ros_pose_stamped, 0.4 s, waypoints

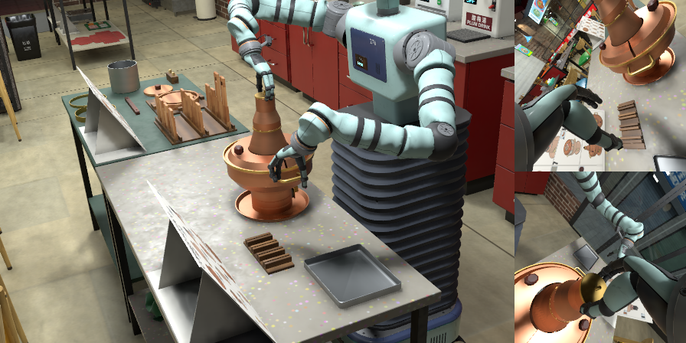R 431 0 1111, 2 3 -100, -1 100 3, 53, tips 14 6 104, 17 72 105, 4 72 105. L 498 292 982, 0 0 -100, -50 87 0, 68, tips 12 1 105, 18 -79 105, 3 -79 106. Base. Camera 1073 1561 1687, -32 -84 -44, -92 39 -7
right_pose: {position: {x: 0.4306, y: -0.0002, z: 1.1106}, orientation: {x: -0.004, y: 1.000, z: 0.014, w: 0.010}}
right_gripper: {position: 0.0530}
right_thumb: {thumb_x: 0.0139, thumb_y: 0.0061, thumb_z: 0.1043}
right_index: {index_x: 0.0165, index_y: 0.0719, index_z: 0.1051}
right_middle: {middle_x: 0.0037, middle_y: 0.0716, middle_z: 0.1047}
left_pose: {position: {x: 0.4978, y: 0.2923, z: 0.9819}, orientation: {x: -0.259, y: 0.966, z: 0.001, w: 0.002}}
left_gripper: {position: 0.0681}
left_thumb: {thumb_x: 0.0123, thumb_y: 0.0014, thumb_z: 0.1046}
left_index: {index_x: 0.0179, index_y: -0.0793, index_z: 0.1053}
left_middle: {middle_x: 0.0034, middle_y: -0.0794, middle_z: 0.1056}
base: {forward: 0.0000, left: 0.0000, turn_left: 0.000}

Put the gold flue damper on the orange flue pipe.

right_pose: {position: {x: 0.4303, y: -0.0004, z: 1.1111}, orientation: {x: -0.004, y: 1.000, z: 0.014, w: 0.010}}
right_gripper: {position: 0.0578}
right_thumb: {thumb_x: 0.0138, thumb_y: 0.0032, thumb_z: 0.1043}
right_index: {index_x: 0.0167, index_y: 0.0743, index_z: 0.1051}
right_middle: {middle_x: 0.0035, middle_y: 0.0746, middle_z: 0.1049}
left_pose: {position: {x: 0.4981, y: 0.2923, z: 0.9818}, orientation: {x: -0.259, y: 0.966, z: 0.002, w: 0.002}}
left_gripper: {position: 0.0686}
left_thumb: {thumb_x: 0.0124, thumb_y: 0.0012, thumb_z: 0.1046}
left_index: {index_x: 0.0178, index_y: -0.0795, index_z: 0.1053}
left_middle: {middle_x: 0.0035, middle_y: -0.0796, middle_z: 0.1056}
